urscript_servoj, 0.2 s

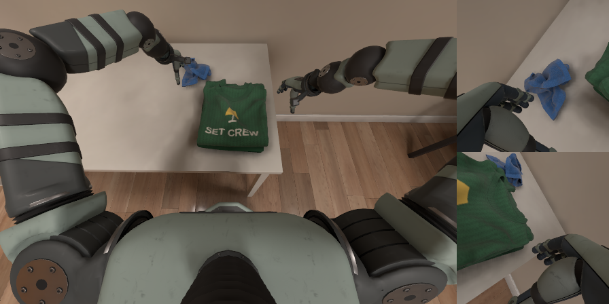R joints 140 40 30 116 28 4 -42, 516 -213 956, 0 1 -100, 94 33 1, 81, tips 13 -9 103, 18 88 105, 3 88 105, -11 88 102. L joints 116 23 49 73 43 -3 -37, 660 185 952, -1 1 -100, -100 2 1, 81, tips 13 9 104, 18 -87 105, 3 -88 105, -10 -88 102. Torso joints 705. Base. Head 0 66. Camera 110 -9 1415, 41 0 -91, 0 -100 -1
servoj([2.4413, 0.7061, 0.5177, 2.0195, 0.4952, 0.0751, -0.7366]) # right
rq_move(0) # right
set_thumb([0.013, -0.009, 0.103]) # right
set_index([0.018, 0.088, 0.105]) # right
set_middle([0.003, 0.088, 0.105]) # right
set_ring([-0.011, 0.088, 0.102]) # right
servoj([2.0189, 0.4025, 0.8557, 1.2719, 0.7584, -0.0501, -0.6376]) # left
rq_move(0) # left
set_thumb([0.013, 0.009, 0.104]) # left
set_index([0.018, -0.087, 0.105]) # left
set_middle([0.003, -0.088, 0.105]) # left
set_ring([-0.010, -0.088, 0.102]) # left
set_torso([0.705])
set_base([0.000, 0.000, 0.0000])
set_head([-0.0019, 1.1506])

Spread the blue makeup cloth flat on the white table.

servoj([2.4461, 0.7132, 0.5141, 2.0231, 0.4951, 0.0747, -0.7410]) # right
set_thumb([0.013, -0.009, 0.104]) # right
set_ring([-0.010, 0.088, 0.102]) # right
servoj([2.0219, 0.4015, 0.8572, 1.2777, 0.7623, -0.0472, -0.6333]) # left
set_base([0.024, 0.044, -0.0044])
